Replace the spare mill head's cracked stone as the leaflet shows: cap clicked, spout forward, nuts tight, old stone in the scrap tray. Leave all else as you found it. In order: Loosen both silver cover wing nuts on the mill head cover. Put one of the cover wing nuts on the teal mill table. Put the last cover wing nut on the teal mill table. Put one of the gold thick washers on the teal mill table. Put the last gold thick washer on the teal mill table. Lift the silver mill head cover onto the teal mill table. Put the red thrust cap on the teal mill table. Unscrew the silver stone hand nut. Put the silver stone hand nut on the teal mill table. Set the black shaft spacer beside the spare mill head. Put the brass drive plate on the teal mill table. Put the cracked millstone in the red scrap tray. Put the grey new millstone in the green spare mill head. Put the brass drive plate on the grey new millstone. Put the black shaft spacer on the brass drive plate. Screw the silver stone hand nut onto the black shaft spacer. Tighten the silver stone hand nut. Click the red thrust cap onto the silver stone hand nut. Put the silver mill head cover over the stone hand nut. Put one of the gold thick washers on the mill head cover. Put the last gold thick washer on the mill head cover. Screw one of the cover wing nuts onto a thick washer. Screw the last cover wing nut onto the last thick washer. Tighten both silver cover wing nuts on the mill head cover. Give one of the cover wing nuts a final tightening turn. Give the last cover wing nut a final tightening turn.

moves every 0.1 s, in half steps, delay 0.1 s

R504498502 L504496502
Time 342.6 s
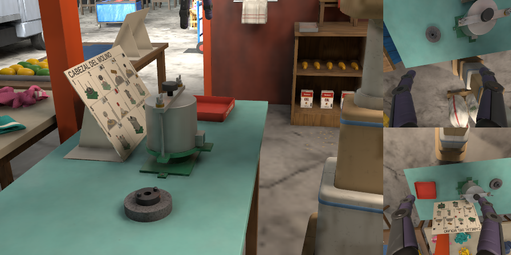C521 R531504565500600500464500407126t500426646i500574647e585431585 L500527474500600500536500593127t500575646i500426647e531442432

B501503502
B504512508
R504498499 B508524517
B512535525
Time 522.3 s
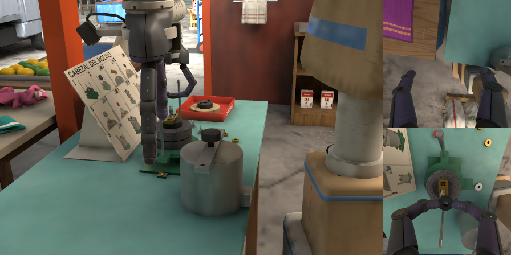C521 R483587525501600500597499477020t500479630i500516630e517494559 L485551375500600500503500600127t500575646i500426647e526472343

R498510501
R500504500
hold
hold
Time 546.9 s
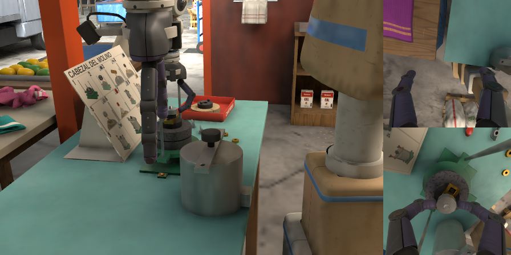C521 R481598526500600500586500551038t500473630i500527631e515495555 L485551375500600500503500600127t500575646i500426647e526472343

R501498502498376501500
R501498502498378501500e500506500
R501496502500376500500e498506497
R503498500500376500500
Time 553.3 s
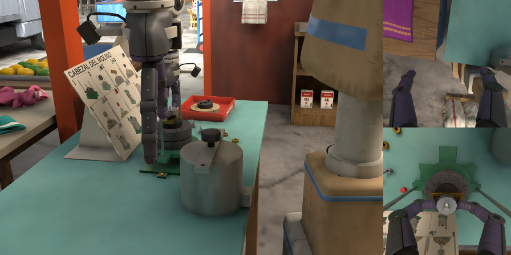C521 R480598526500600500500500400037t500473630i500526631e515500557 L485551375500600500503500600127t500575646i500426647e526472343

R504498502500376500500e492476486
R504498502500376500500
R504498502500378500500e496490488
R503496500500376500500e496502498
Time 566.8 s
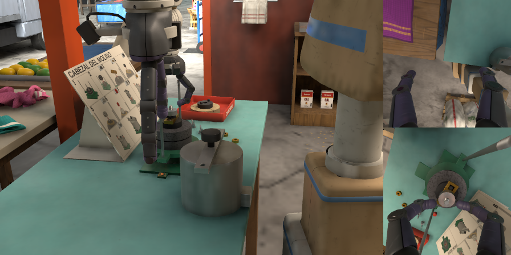C521 R481590527500600500405500469040t500471631i500527631e517498560 L485551375500600500503500600127t500575646i500426647e526472343

R541472539500432500500t500501499i500501500e523454535
R553504550500410500500t500501500e530486548
R553524557500396500500e534506552
R546528561502392499500
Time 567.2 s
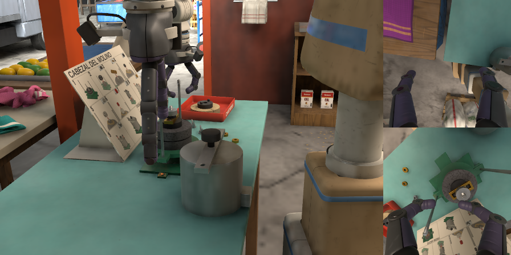C521 R490589536499600500439500421040t500471630i500528631e523492570 L485551375500600500503500600127t500575646i500426647e526472343

R533530561502392499500
R522530559500392500500
R509528559500392500500e520518522
R497528561500390500500e516522520
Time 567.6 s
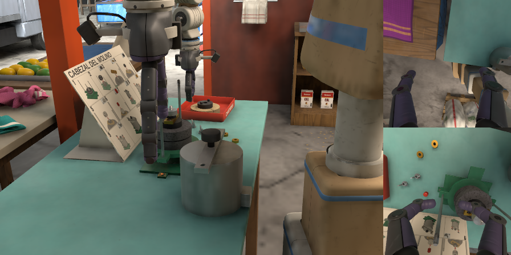C521 R494596549500600500511500401040t500471630i500528631e529495577 L485551375500600500503500600127t500575646i500426647e526473343

R486528562500392500500e509524511
R473528562501392502500e497520500
R463540563501392502500e486530486
R455552559501396502500e480548475
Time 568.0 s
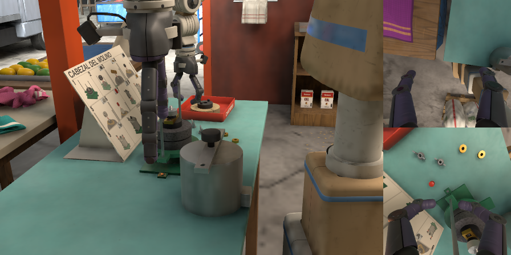C521 R489603562500600499578500437040t500471630i500528631e530500578 L485551375500600500503500600127t500575646i500426647e526473343

R463580547501418502500e473568463
R475598533501442502500e472580451
R490584516501468502500e482574458
R498558504
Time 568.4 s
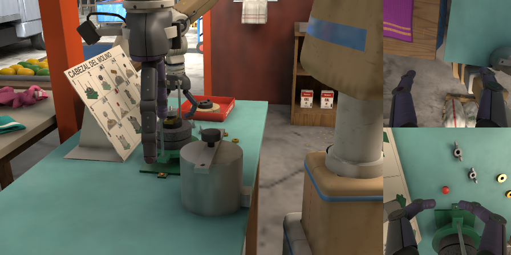C521 R483619569501600499597499475040t500471630i500528630e526510572 L485551375500600500503500600127t500575646i500426647e526472343

R500532497
R500514497502500503500
R502504499
hold
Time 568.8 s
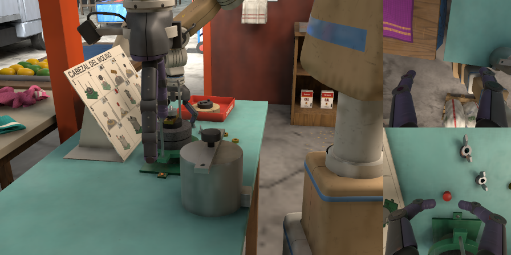C521 R482626569500600500598500478040t500471630i500528631e525518568 L485551375500600500503500600127t500575646i500426647e526473343

R503498500
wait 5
R503496498
hold
R503496498
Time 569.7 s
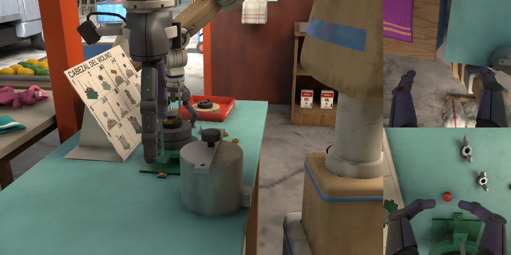C521 R482626569500600500598500478040t500471630i500528631e525518568 L485551375500600500503500600127t500575646i500426647e526473343

hold
hold
R504510499t500505500i500495500
R504522499t500506498i500491497
R504524499t500504500i500496500
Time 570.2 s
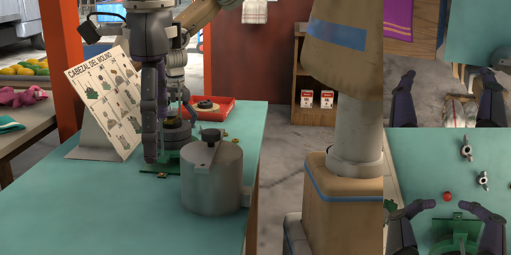C521 R483627569500600500598500478038t500472630i500527630e525519567 L485551375500600500503500600127t500575646i500426647e526473343

R502518499498498501500t500506498i500489496
R504510499t500500501i500501502
Rt500504498i500492497
Rt500498501i500505502
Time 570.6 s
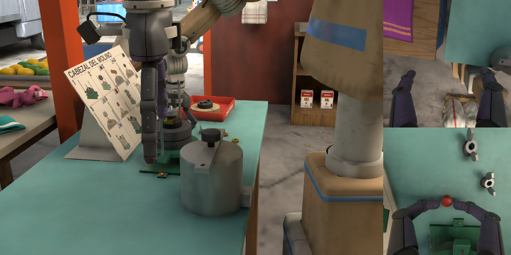C521 R483631569500600499598500479023t500479629i500518628e524523565 L485551375500600500503500600127t500575646i500426647e526473343

Rt500498501
Rt500504501i500498502
Ri500496501
Rt500506500
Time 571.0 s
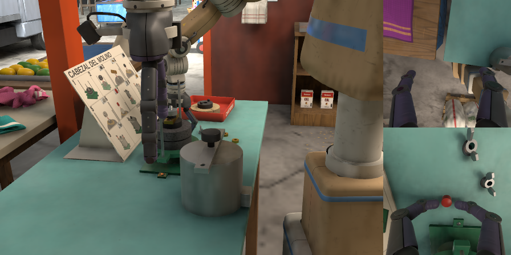C521 R483631569500600499598500479026t500478630i500521630e524523565 L485551375500600500503500600127t500575646i500426647e526473343

Rt500504500i500495500
Rt500499500i500495500
Rt500500499i500495498
Rt500504497i500490494
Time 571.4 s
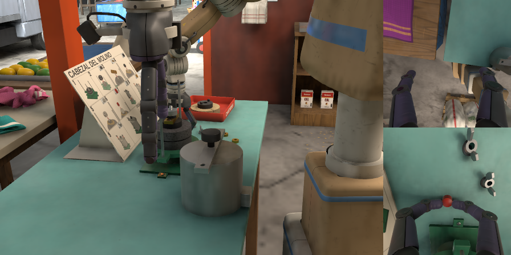C521 R483631569500600500598500479016t500483630i500515631e524523565 L485551375500600500503500600127t500575646i500426647e526473343

Rt500509495i500487492
Rt500507496i500491494
Rt500509496i500489494
Ri500488494
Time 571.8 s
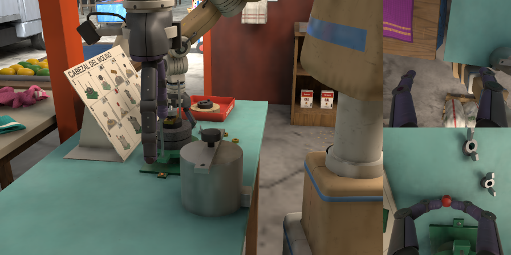C521 R483631569500600500598500479014t500483629i500514630e524523565 L485551375500600500503500600127t500575646i500426647e526473343

Rt500509496i500487494
Rt500510495i500486492
R503492500
R503470500
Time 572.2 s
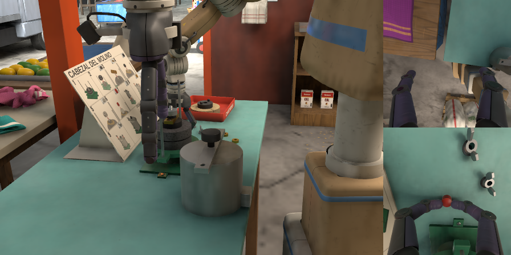C521 R483631569500600500598500479014t500484629i500515630e524523565 L485551375500600500503500600127t500575646i500426647e526473343

R503440500
R503406500
R503382498i500484491
R503370498
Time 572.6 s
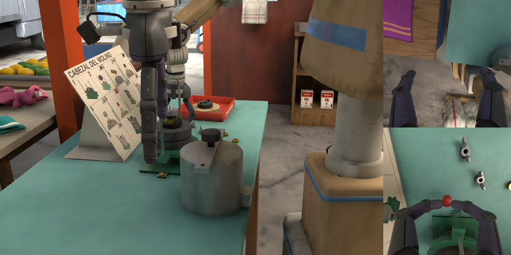C521 R483621569499600500598501479014t500484630i500515631e526514571 L485551375500600500503500600127t500575646i500426647e526473343

R503366498
R503368495
R503370485
R501378456
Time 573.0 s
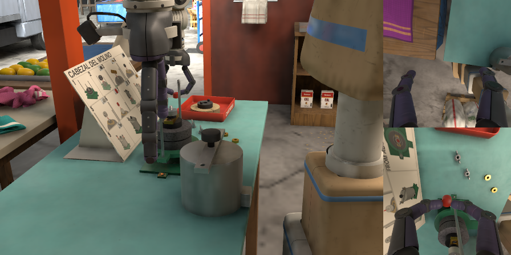C521 R483591569498600500598502479014t500484630i500514630e532495580 L485551375500600500503500600127t500575646i500426647e526473343

R500396426e482434471
R499426399e468442454
R497454380e457458440
R499484373e450478430
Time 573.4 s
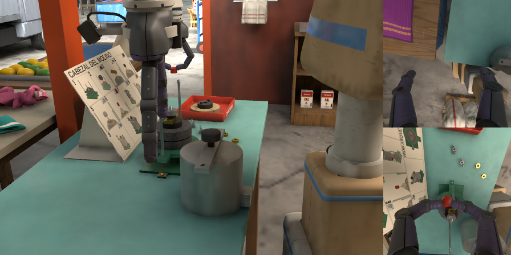C521 R482573556498600500598501479014t500484630i500514630e530485576 L485551375500600500503500600127t500575646i500426647e526472343

R498506374e448492424
R499544399
R500572426
R503570462
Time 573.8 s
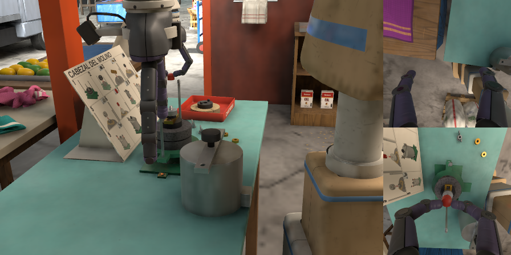C521 R481578529500600500598500479014t500484630i500514630e518486560 L485551375500600500503500600127t500575646i500426647e526472343

R503552485
R503532498
R503516500
R501506502
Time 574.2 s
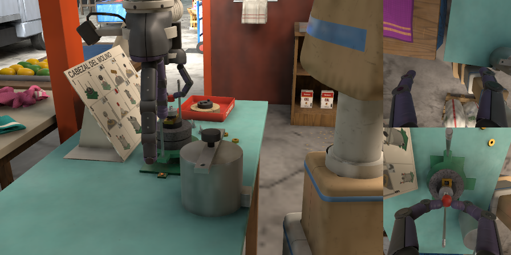C521 R481588525500600500598500479014t500484630i500514630e516492558 L485551375500600500503500600127t500575646i500426647e526472343

hold
hold
hold
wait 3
R504498502
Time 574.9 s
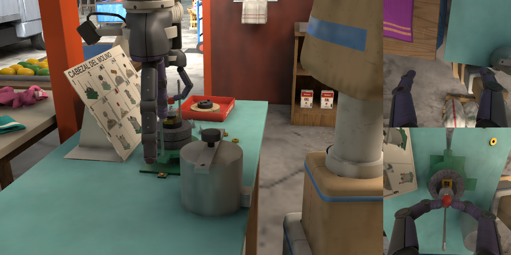C521 R481588526500600500598500479014t500484630i500514630e516492558 L485551375500600500503500600127t500575646i500426647e526472343

hold
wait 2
R500506500500502500500
R498516501
R500516500
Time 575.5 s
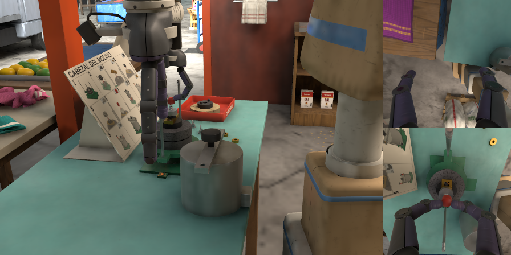C521 R481589526500600500598500478014t500484630i500514630e516492558 L485551375500600500503500600127t500575646i500426647e526472343

R501512502
R503508500
R503506500
R503508500
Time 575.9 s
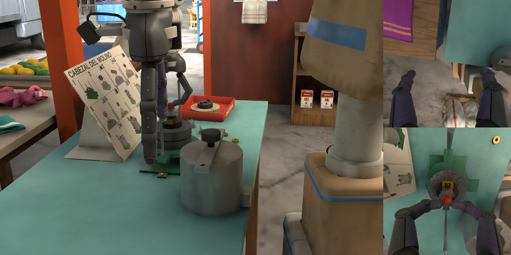C521 R481592526500600500597500478014t500484630i500514630e516495557 L485551375500600500503500600127t500575646i500426647e526472343

R503510500
hold
hold
Rt500505498i500492497
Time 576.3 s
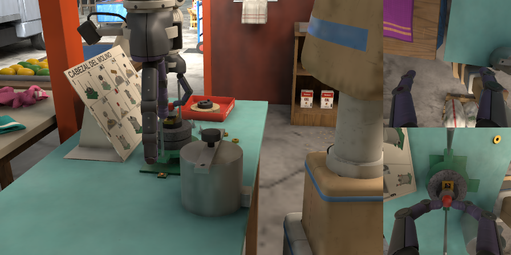C521 R481593526499600500597500478014t500484629i500515630e516495557 L485551375500600500503500600127t500575646i500426647e526472343

Rt500500501i500499500
R503504500t500498500i500502500
Rt500495500i500504500
R504500499t500489501i500511501
R504490499t500481504i500521503
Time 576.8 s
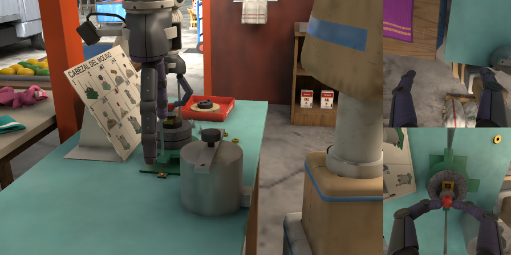C521 R480594526500600500597500478021t500481629i500518630e516496557 L485551375500600500503500600127t500575646i500426647e526472343

R503464500t500486503i500515503
R505436496t500493502i500508502
R514412476
R524406450
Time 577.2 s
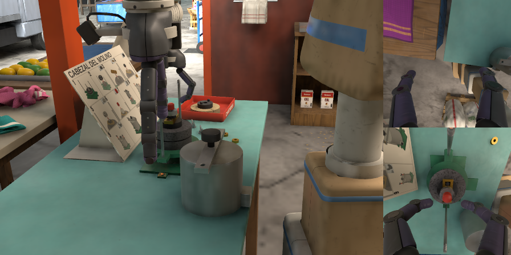C521 R481585525499600500597501478052t500465632i500534633e517489558 L485551375500600500503500600127t500575646i500426647e526472343

R538430416e490454455
R550468392e479472432
R556498377e473494414
R557514373
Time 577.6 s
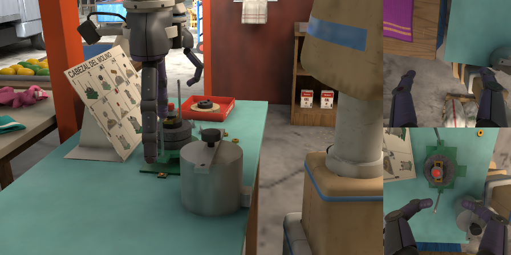C521 R489574507499600500598501478052t500465632i500534633e514482547 L485551375500600500503500600127t500575646i500426647e526472343

R559522374
R556522377
R553522384499500498500
R549522395
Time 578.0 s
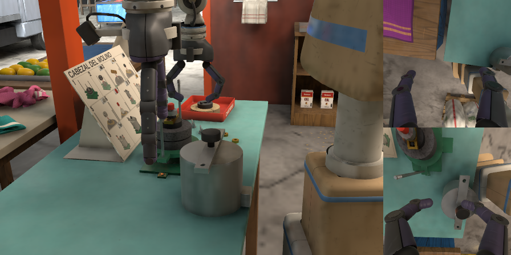C521 R500578480500600500597500478052t500465632i500534633e510487525 L485551375500600500503500600127t500575646i500426647e526472343

R535526429
R519530462
R508524488
R505514496
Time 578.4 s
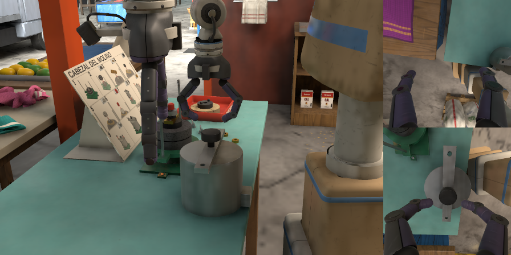C521 R506584467500600500597500478052t500465632i500534633e510492515 L485551375500600500503500600127t500575646i500426647e526472343

hold
R503500500
hold
hold
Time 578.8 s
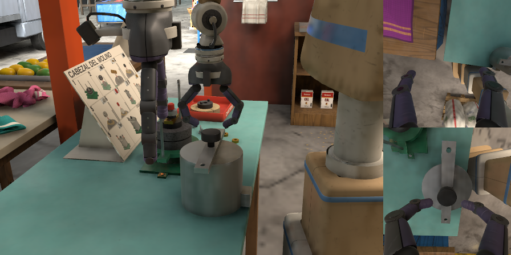C521 R506586466500600500597500478052t500465632i500534633e510493515 L485551375500600500503500600127t500575646i500426647e526472343

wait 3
R502498503
hold
hold
R504524505
R505550503
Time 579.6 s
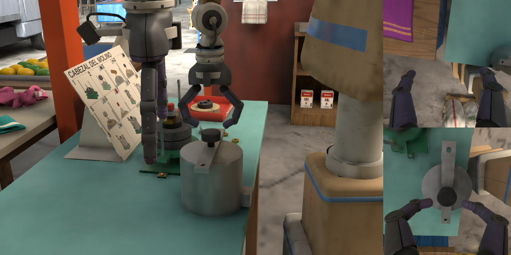C521 R506586467500600500597500478052t500465632i500534633e510493515 L485551375500600500503500600127t500575646i500426647e526472343

R504554502
R501540502
R502522503
hold
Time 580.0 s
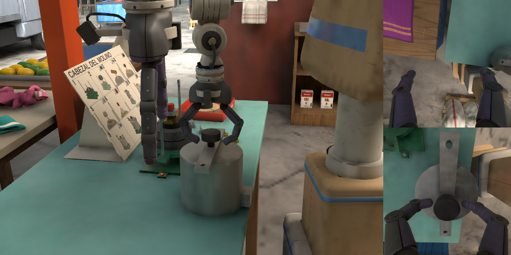C521 R506597467500600500597500478052t500465632i500534633e510501513 L485551375500600500503500600127t500575646i500426647e526472343

hold
hold
Rt500506497i500495497
hold
Rt500504498i500495498
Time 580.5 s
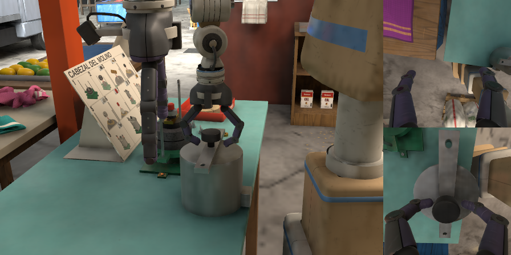C521 R506597467500600500597500478047t500469631i500532632e510501513 L485551375500600500503500600127t500575646i500426647e526472343

Ri500495500
Ri500495500
Rt500508500i500495500
Rt500506500i500495500
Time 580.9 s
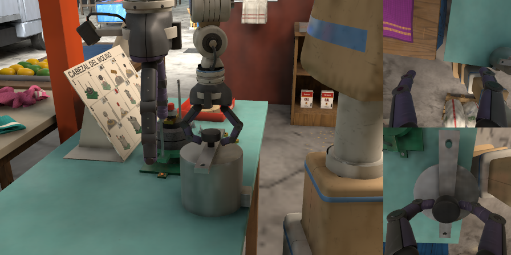C521 R506597467500600500597500478040t500471630i500527631e510501513 L485551375500600500503500600127t500575646i500426647e526472343

Rt500499500i500495500
Rt500502498i500495498
Rt500509496i500486493
Rt500516493i500479488
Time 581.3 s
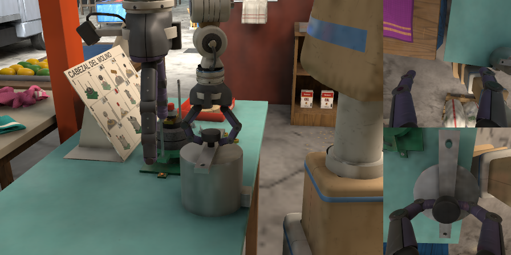C521 R506597467500600500597500478032t500473630i500522631e510501513 L485551375500600500503500600127t500575646i500426647e526472343

Rt500517492i500478487
Rt500514494i500481489
Rt500512495i500484491
Rt500512494i500483490
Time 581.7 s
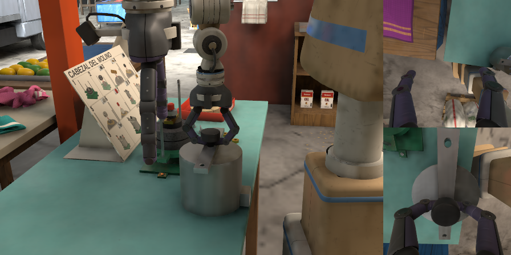C521 R506598467500600500597500478012t500483628i500512627e510501513 L485551375500600500503500600127t500575646i500426647e526472343

Rt500513493i500481489
Rt500514492i500479487
R501486502e499488496
R501464502e500470500
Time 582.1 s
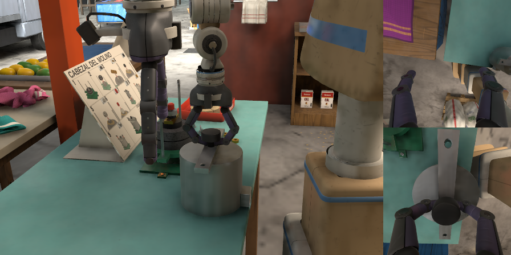C521 R506598467501600500598499478011t500485629i500512629e510501513 L485551375500600500503500600127t500575646i500426647e526472343

R502434506t500515491i500478485
R506402518
R509372537e505408545
R511370563e512396564
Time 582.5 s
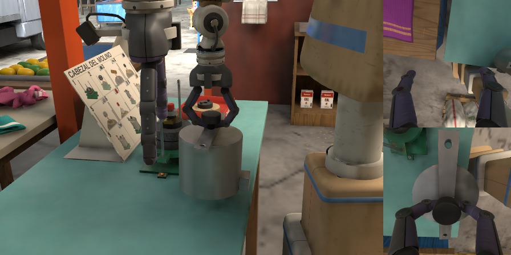C521 R506584469500600500598500478010t500485630i500512630e510493516 L485551375500600500503500600127t500575646i500426647e526473343

R515388583500500497500e517414583
R513404597e524434598
R504410604t500515491i500477484e538428600
R492414606500500497500e549430597
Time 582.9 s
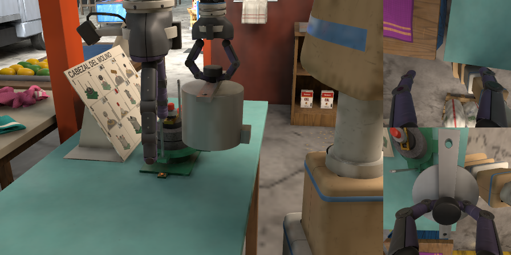C521 R508563486500600500598500478010t500485630i500512630e513475533 L485551375500600500503500600127t500575646i500426647e526472343

R479410603499500496500e554440587
R465410597499500496500e557442569
R451412590e555446543
R439412584500500497500e550444514
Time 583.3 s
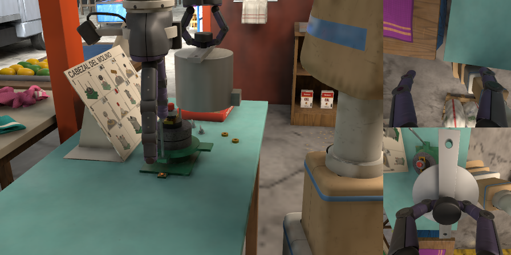C521 R501545509502600499598497478010t500485630i500512630e527460554 L485551375500600500503500600127t500575646i500426647e526472343

R431412577e537450491
R427416568e519460472
R429428559500500500500e502474458
R447462542i500476483e490492462
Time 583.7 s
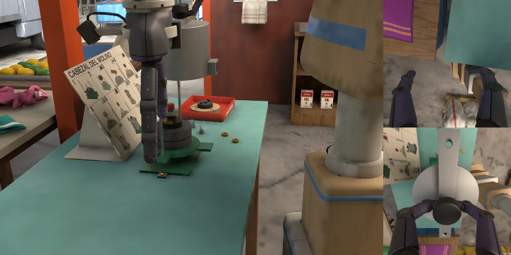C521 R487530523505600498597495478010t500485630i500512630e532452551 L485551375500600500503500600127t500575646i500426647e526472343

R466498527e483510478
R484546515e474532503
R495584507e466552519
R504608502e462564523
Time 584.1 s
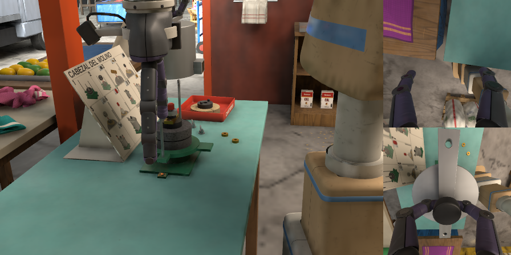C521 R481536526504600499598496478010t500485630i500512631e529454550 L485551375500600500503500600127t500575646i500426647e526472343

R503620500e462570517
R504622499e462578513
R504614499e463582509
R504584499e474564503
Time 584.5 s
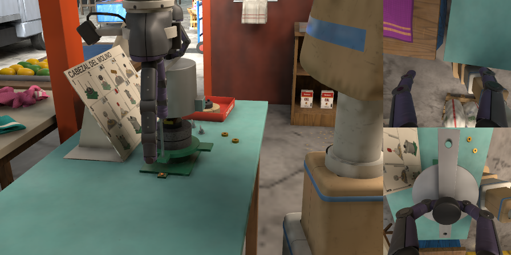C521 R481565526504600499598495478010t500485630i500512631e520473556 L485551375500600500503500600127t500575646i500426647e526472343

R504554502t500516490i500476484e483540495
R503522500e489522493
R504504499e492512493
R504496499e495504494
